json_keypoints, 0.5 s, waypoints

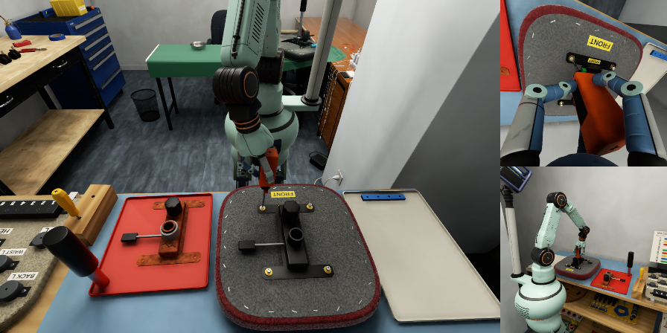R 406 -28 227, 5 27 -96, 20 94 28, 35, tips 0 -19 144, 27 8 145, -24 18 145. Base. Camera 866 -80 679, -73 2 -68, 2 100 1
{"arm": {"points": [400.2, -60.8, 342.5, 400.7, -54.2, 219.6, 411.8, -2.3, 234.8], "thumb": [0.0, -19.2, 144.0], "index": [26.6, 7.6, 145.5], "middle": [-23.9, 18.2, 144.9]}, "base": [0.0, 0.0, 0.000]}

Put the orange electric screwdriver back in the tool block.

{"arm": {"points": [409.0, -62.0, 345.6, 408.1, -48.6, 224.7, 407.3, -9.6, 235.8], "thumb": [0.0, 1.1, 133.4], "index": [-7.3, -7.5, 126.5], "middle": [4.3, 3.3, 129.9]}, "base": [0.0, -0.1, 0.000]}
